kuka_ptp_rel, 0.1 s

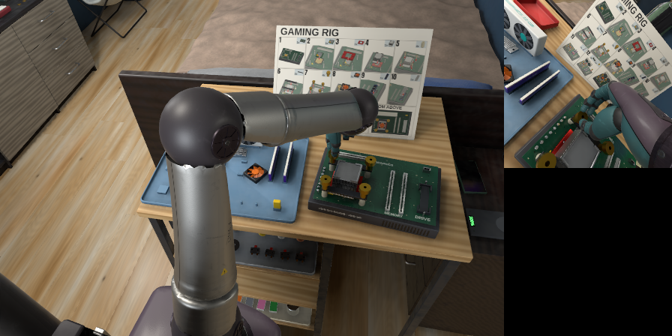R joints 1 20 -26 98 48 44 -70, 554 -115 125, -1 -1 -100, 96 29 -1, 13, tips 15 33 124, 23 60 125, 6 62 126, -10 41 66, -21 40 59. Torso joints 560. Base. Camera -109 -193 774, 62 28 -73, 33 -94 -8

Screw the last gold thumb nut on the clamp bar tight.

PTP_REL {A1 2.17, A2 3.75, A3 1.11, A4 -5.60, A5 -0.95, A6 9.27, A7 -8.84}
GRIP(11.8)
